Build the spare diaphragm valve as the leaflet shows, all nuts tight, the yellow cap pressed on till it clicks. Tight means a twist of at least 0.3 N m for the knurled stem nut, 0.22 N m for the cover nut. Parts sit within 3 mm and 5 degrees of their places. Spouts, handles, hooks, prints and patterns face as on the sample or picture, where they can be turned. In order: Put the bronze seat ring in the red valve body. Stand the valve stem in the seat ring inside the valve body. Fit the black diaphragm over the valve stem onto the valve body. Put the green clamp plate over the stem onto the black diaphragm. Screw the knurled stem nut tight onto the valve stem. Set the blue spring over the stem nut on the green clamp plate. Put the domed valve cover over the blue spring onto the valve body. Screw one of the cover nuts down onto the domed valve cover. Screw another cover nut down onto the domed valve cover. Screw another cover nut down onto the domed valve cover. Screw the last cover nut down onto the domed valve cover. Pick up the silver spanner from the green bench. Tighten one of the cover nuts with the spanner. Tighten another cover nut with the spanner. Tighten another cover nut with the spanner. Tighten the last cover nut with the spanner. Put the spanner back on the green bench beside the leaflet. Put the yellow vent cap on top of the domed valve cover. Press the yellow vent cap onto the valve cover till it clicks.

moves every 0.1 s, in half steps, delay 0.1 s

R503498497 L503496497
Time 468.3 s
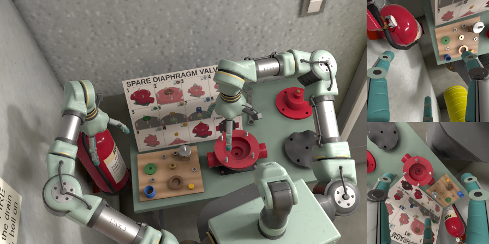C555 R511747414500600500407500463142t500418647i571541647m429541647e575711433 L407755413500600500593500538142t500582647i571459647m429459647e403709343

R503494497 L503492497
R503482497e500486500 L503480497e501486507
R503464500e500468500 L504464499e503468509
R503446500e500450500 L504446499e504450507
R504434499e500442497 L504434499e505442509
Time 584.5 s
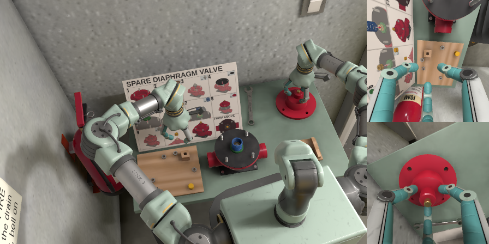C555 R586810490499600500430500428049t500468646i528517646m472516646e620738428 L464783431501600500568500427046t500531647i527485647m473484646e423703379

L405568508499444501500
L436600506499446501500
L465624501500450503500
L483626500501458501500
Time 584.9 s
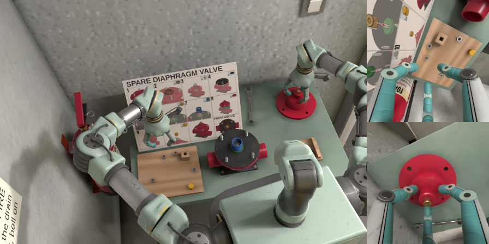C555 R586810490500600500430500428049t500468646i528517646m472516646e620738428 L449795433500600499589499454046t500531647i527485647m473484646e416710374

L493606498501474501500
L497578497
R500496497 L500542497
L500518497
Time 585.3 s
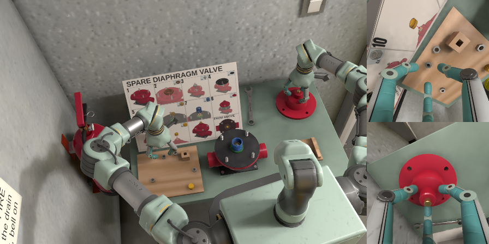C555 R586810490500600500430500428049t500468646i528517646m472516646e620738428 L447813433500600499595500468046t500531647i527485647m473484646e417723376

hold
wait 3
Rt500504500i497498500m503498500
Rm504498500
Rt500504500i497498500m504498500
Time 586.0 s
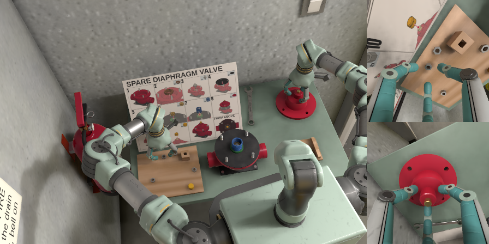C555 R586810490499600500430500428046t500470646i527516646m473515646e620738428 L447815433500600500595500468046t500531647i527485647m473484646e417725376

Rt500504500i497498500m504498500
Rt500504500i497498500m504498500
Rt500504500i497498500m504498500
Rt500504500i497498500m504498500
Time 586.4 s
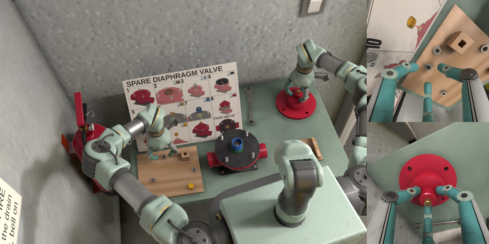C555 R586810490499600500430500428036t500475646i523514646m478513646e620738428 L447815433500600500595500468046t500531647i527485647m473484646e417725376

Rt500504500i497498500m504498500
Rt500499500i497498500m504498500
Rt500499500i496498500m499500500
Rt500502500i499500500m501499500
Rt500514495i485492493m516491492
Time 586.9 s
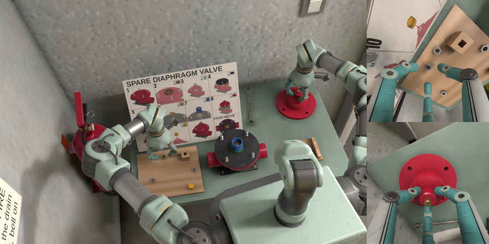C555 R586810490499600500430500428030t500477647i520511647m480511647e620738428 L447815433500600500595500468046t500531647i527485647m473484646e417725376

Rt500523489i474485484m528484483
Rt500523488i473484482m529484481
hold
Ri474485483m527484482
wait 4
R499494496
hold
hold
hold
R499488496
R499482496
R499474496
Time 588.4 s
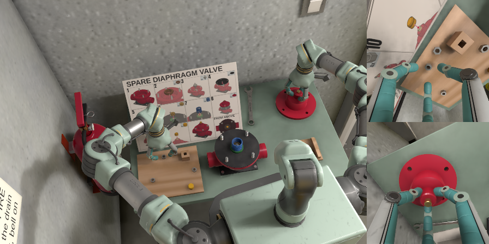C555 R586810490499600500430500428026t500479646i519511646m482511646e620738428 L447815433500600500595500468046t500531647i527485647m473484646e417725376

R499462499t500525486i470484479m531482477
R497444497t500528484i467482476m534481474
R497418497t500530482i465480472m537479470
R496392493
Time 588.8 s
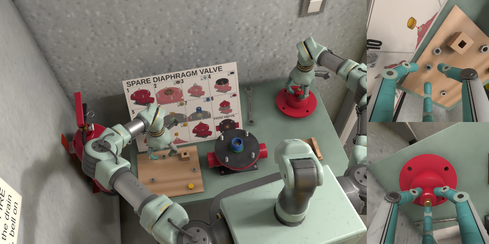C555 R586806490499600500430500428026t500479646i518511646m482511646e621736428 L447815433500600500595500468046t500531647i527485647m473484646e417725376

R495372491
R488362487500496500500
R481360480500492500500
R464372465500488500500
